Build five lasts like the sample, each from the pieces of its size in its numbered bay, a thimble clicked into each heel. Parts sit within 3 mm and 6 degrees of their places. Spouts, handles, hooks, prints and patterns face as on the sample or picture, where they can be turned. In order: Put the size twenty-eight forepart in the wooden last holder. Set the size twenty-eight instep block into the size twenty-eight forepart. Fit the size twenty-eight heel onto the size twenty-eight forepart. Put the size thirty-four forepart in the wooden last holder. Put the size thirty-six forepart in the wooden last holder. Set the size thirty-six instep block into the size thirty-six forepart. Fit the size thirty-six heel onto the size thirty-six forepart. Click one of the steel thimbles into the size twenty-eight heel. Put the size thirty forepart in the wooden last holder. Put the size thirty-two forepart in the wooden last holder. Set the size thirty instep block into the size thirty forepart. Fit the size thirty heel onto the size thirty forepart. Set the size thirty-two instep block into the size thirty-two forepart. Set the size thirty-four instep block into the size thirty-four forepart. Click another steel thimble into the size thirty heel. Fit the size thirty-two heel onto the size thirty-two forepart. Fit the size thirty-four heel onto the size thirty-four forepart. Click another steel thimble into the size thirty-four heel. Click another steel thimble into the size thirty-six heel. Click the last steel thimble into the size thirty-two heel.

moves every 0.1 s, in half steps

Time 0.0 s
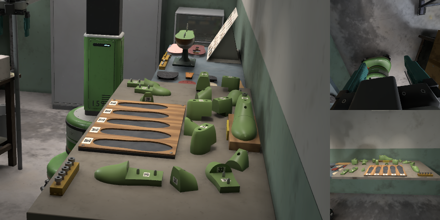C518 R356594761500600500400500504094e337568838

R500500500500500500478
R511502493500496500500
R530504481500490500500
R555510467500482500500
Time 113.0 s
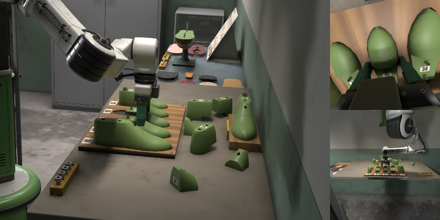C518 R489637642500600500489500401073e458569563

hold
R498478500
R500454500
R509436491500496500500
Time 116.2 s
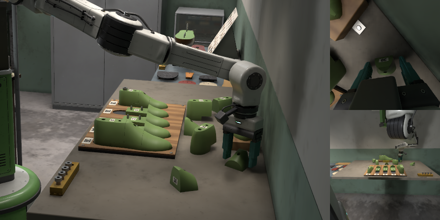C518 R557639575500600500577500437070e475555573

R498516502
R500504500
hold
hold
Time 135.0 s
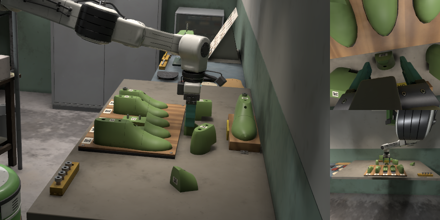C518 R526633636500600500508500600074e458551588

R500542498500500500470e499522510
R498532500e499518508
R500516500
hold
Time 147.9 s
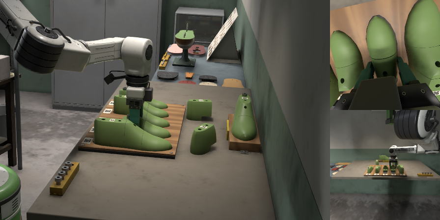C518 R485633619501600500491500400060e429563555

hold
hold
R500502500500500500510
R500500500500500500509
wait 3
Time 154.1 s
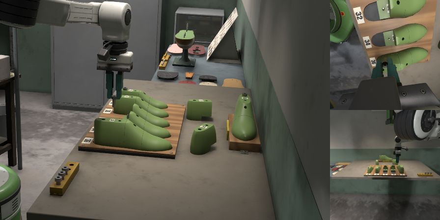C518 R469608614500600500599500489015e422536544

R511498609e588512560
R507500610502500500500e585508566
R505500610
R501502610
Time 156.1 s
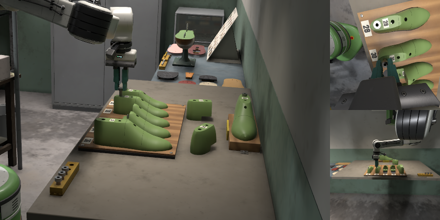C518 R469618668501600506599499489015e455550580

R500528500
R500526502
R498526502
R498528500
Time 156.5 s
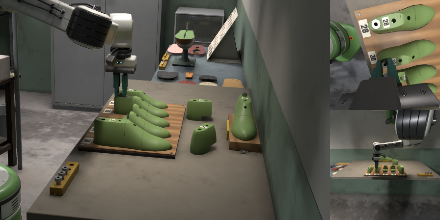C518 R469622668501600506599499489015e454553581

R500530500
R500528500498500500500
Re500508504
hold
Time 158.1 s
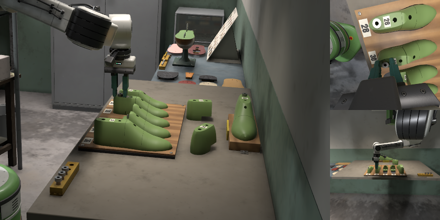C518 R469623668502600506599499490025e454553580

hold
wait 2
R504482500500496500500
R512460501498490500538e510464501
R538446502498472498500e517444508
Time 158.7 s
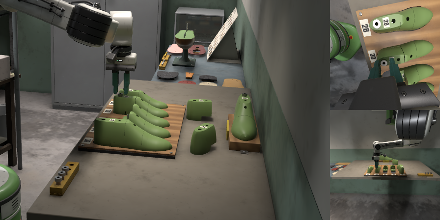C518 R470619668502600506600499493024e455550580

R562448502498452498500
R581462502498436498500
R591478503496428498500
R595492505496424496500
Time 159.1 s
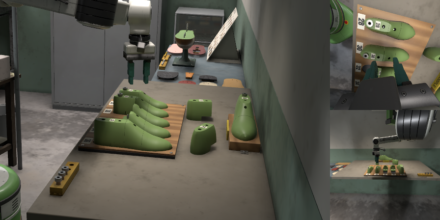C518 R486611669500600504593498536045e459540585

R595498503498424496500
R593504503498426496500e518488542
R593508503498426498500e521492554
R593512505498424498500e520500558
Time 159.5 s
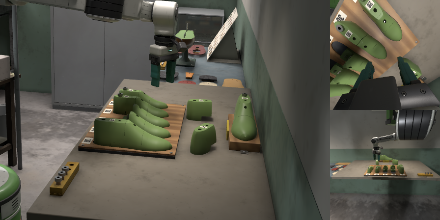C518 R506612670500600503561498579062e463538595

R595516503498424498500e516508561
R593520503498426496500e517520569
R589522503498430496500e513534573
R566532502498444498500e508538566
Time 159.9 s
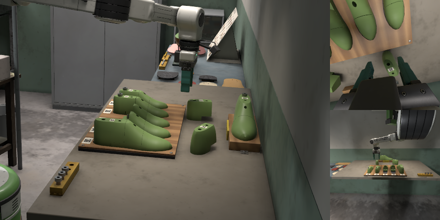C518 R526615671500600501511499599062e466542610

R546536502498460498500e503532554
R524524500498480498500
hold
R500500500500498498500
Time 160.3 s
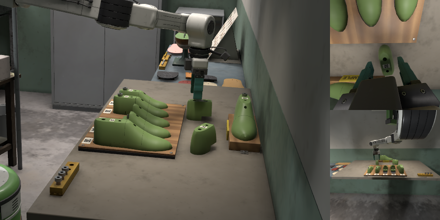C518 R532621671500600500493500600062e467546618

hold
hold
R500530500
R502560500
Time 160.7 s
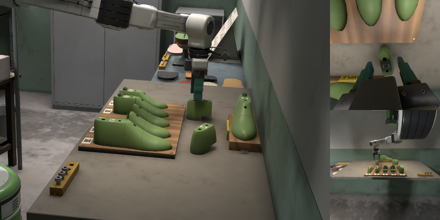C518 R532622671500600500492500600062e466548618

R500566500
R500550500500500500472
R498530502
R498516500
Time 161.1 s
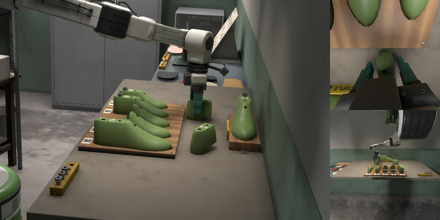C518 R532634671500600500492500600061e465554621

hold
hold
hold
hold
hold
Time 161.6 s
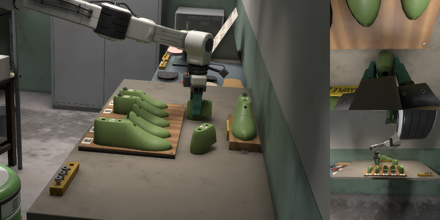C518 R532635671500600500492500600046e465555621

R496478498e505484487
R485458495e505470465
R462444486500502500500
R440440478500506500500
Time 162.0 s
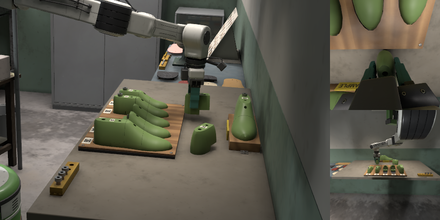C518 R529628670500600500493500600046e466550614

R423442469500506500500
R414450466500506502500e481470405
R408460465500508502500e475472410
R406464463500508502500
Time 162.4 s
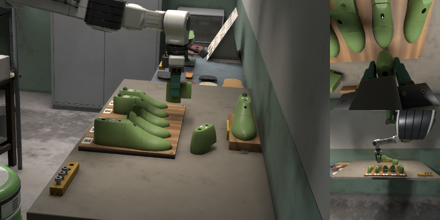C518 R514618664501600500497500600046e462544593

R404470463500508502500
R404474463500508502500
R402480463500506502500e463488431
R402486463500506502500e462488435
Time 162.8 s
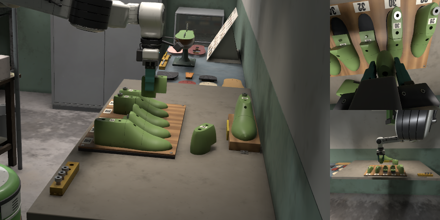C518 R491611654501600500503500600046e454542577

R402498463500508502500e460500442
R406512465500508500500e459510446
R419538470500506500500
R437556476500504502500
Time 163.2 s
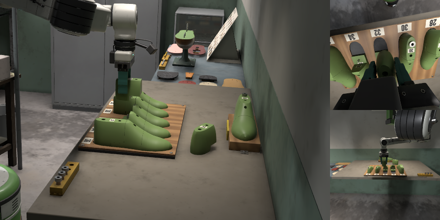C518 R472614647501600500509500600046e446544565

R461560488500504502500
R481552494
R494532499
hold
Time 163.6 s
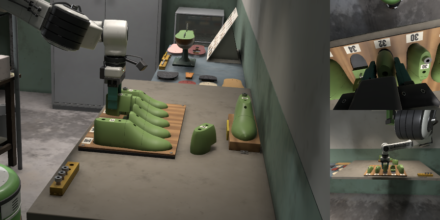C518 R466625645500600500510500599046e443551563

hold
hold
R506508497
R510520497
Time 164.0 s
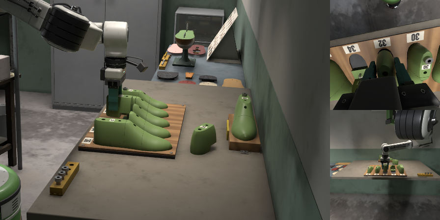C518 R467627645500600500510500599046e443552563

R510524499
R504522502
R502522500
R500520500
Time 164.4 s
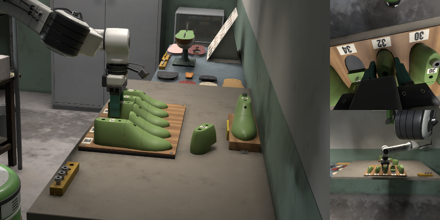C518 R468632645500600500510500599046e442555564

R500514500
hold
hold
R500502500500498500510
R500502500500498500509
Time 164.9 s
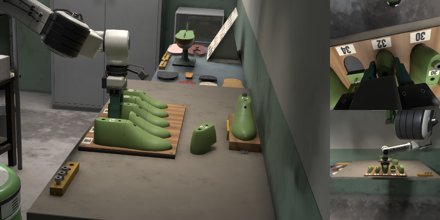C518 R468632645501600500510500600046e442555564

hold
hold
R500500500
hold
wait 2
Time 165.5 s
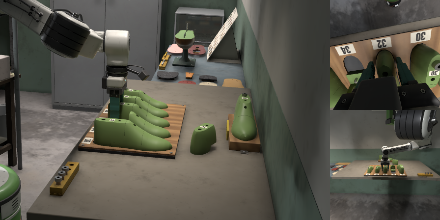C518 R468633645500600500510500600055e442556564

R500478500
R500456500500502500500
R504440498500506500500
R511438491500512502511e503458492
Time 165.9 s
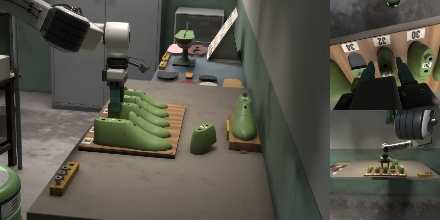C518 R468625644501600500512500599055e443551563

R534446475500530502500
R556458458500550500500
R571472447500566500500
R577482442500572500500
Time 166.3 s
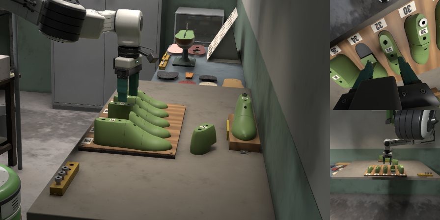C518 R479615637500600500544500590066e441546560

R579490440500574500500e493496493
R581492440500574500500
R581494440500572500500
R579498440498572500500
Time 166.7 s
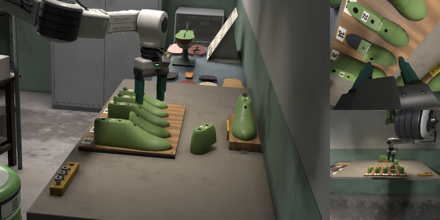C518 R496614624500600501584500554066e440546559

R579500442498572500500
R579500442500574498500e515498515
R579502440500574498500
R581502440500572498500
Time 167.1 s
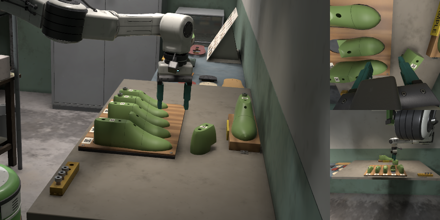C518 R513614611500600500600500502066e443547562

R579508444500570500500
R573514445498568500500
R556522456498554500500
R539528470498536498500e519508528
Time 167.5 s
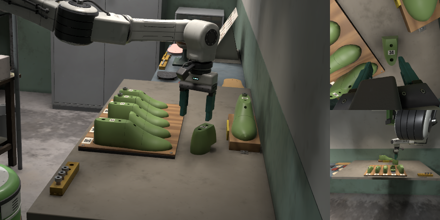C518 R529617600499600500589501455066e449549570

R521520486500518498500
hold
hold
hold
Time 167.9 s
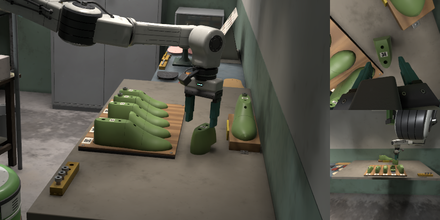C518 R531620598500600500585500448066e450550572

R500516502
R502534502
R502544502
R500542500
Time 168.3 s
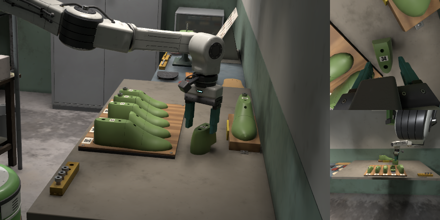C518 R532626598500600500585500448066e450553574

R498542500
R500542500500500498471
R500530500
R500516500
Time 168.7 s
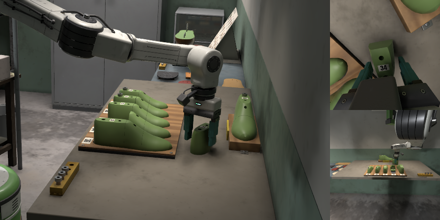C518 R532634598500600500585500448066e450558576

R500504500
hold
hold
hold
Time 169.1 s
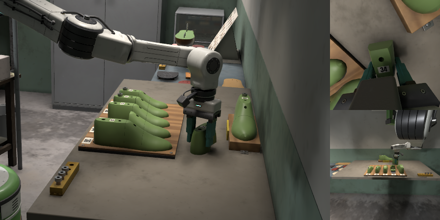C518 R532635598501600500585500448049e450559576

hold
hold
R494476503498502500500e501482490
R486452505498506500500
R465432511500518500500
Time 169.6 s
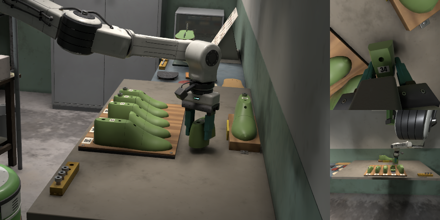C518 R529628599501600499583499445049e449555573

R442428520502528502500
R428434525502534500500e462476443
R422448530500538500500
R419460530500540502500
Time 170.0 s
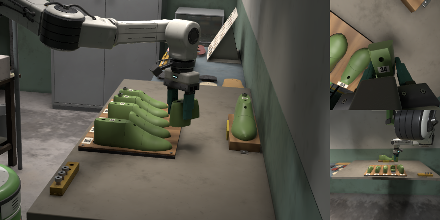C518 R514616604501600499566498425049e441551561

R419466530502540502500
R419470530502540502500
R419474530500540502500e465502471
R420478530500538500500e467504475
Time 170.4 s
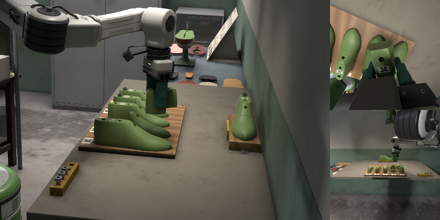C518 R497610610501600499542499409049e433552554

R420482530500538500500e470508479
R420488530502540502500e470512481
R419494530502540502500
R419506530500540500500
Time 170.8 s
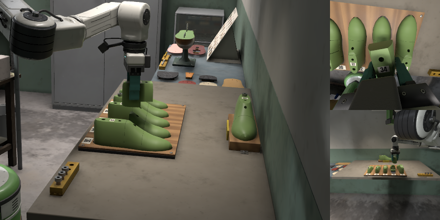C518 R480608616501600500514500401049e426554550

R420520530500538500500
R428544527500534502500
R440566522500530502500
R461572514500520500500
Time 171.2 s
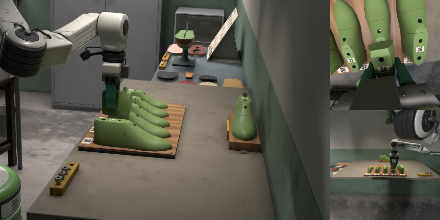C518 R466619621500600499490499401049e420564549

R483560508e480534504
R494534503500502500500e492514503
R500512500e498504500
hold
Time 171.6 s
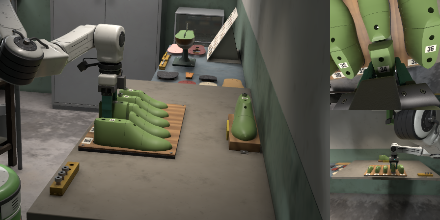C518 R464625622500600499488499401049e417569550

R500498500
R500498500
R506508499500498498500
R512518497
R508522499500498500500
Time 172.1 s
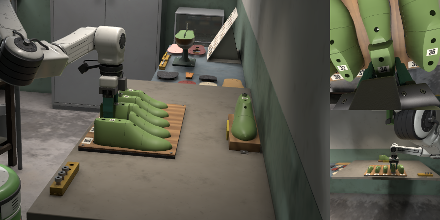C518 R466627621501600499489499401049e417570550

R504524500
R502522500
R500520500
R500514500
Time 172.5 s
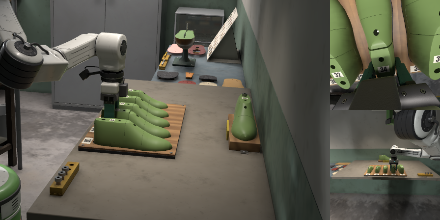C518 R466632621501600499489500401049e417572551

hold
hold
R500502500500500500510
R500500500500500500509
hold
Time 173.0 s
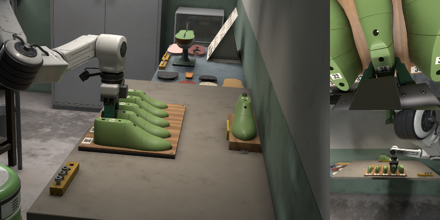C518 R466632621501600499489500401054e416573551

hold
hold
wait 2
R500478500
R500452498e509474491
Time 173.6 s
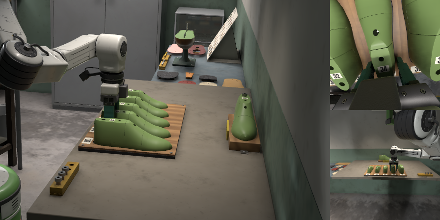C518 R466631621501600500489500401058e417572551

R497432492500504500500e509462487
R496422482500510500470
R488430455500524500500
R481448427500540500500
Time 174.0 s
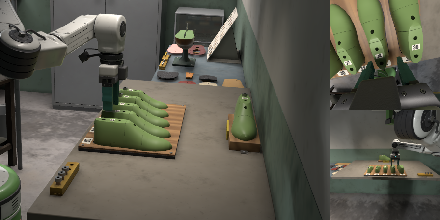C518 R465616617501600499481500402058e415565547

R477468408500550500500
R474484400500556500500e409470457
R474498396500558502500e410458458
R474504394500558502500e409474471
